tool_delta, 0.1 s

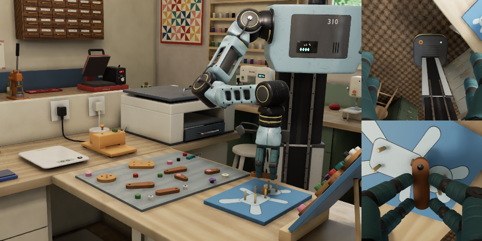R 244 377 1122, 0 100 1, 31 -1 95, 17, tips 19 -17 130, 19 16 130, -19 17 130, -19 -17 130. L 568 41 1171, 0 100 0, -100 0 3, 112, tips 19 66 131, 19 -66 131, -19 -66 131, -19 66 131. Base. Camera 455, 0 21 98, 100 -2 0

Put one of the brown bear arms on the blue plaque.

R468472509502499520485t500503499i500494498m500492498r500508498 L500500500500500500500 B500500500
